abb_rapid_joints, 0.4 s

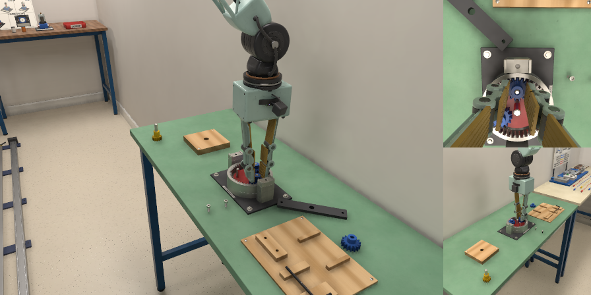R joints 18 46 96 0 38 -92, 812 -262 72, 0 0 -100, -96 27 0, 27. Torso joints 155. Base. Camera 256 -854 575, 52 71 -47, 80 -59 0
MoveAbsJ [18.4,46.1,95.7,-0.4,38.4,-92.5], vmax, fine, tool0;
g_MoveTo 26.8;
Set_torso [155.0];
Set_base [0.0,0.0,0.0];

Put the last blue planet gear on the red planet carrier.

MoveAbsJ [19.8,44.7,93.7,-0.4,41.7,-94.0], vmax, fine, tool0;
Set_base [-0.1,0.0,0.0];
